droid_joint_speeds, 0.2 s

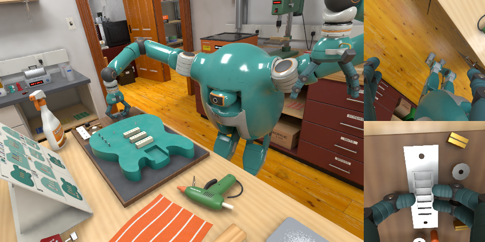R joints 116 121 -106 114 -81 76 29, 354 -508 883, -1 -2 -100, -97 25 1, 21, tips 0 -20 129, 12 18 130, -12 18 130. L joints 84 124 -23 119 -47 110 -24, 287 380 1134, 0 1 -100, 50 -87 0, 126, tips 0 75 145, 12 -74 147, -12 -74 147. Torso joints 406. Base. Camera 959 438 1397, -67 -57 -48, -60 79 -11

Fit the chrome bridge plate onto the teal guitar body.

[0.00, 0.00, 0.02, 0.01, 0.00, 0.02, 0.01, 0.95, 0.000, 0.015, -0.005, 0.000, -0.007, -0.001, 0.000, -0.005, -0.002, 0.00, 0.00, -0.01, 0.00, 0.00, 0.00, -0.01, 0.00, 0.000, 0.000, 0.000, 0.000, 0.000, 0.000, 0.000, 0.000, 0.000, 0.000, 0.000, 0.000, 0.00]
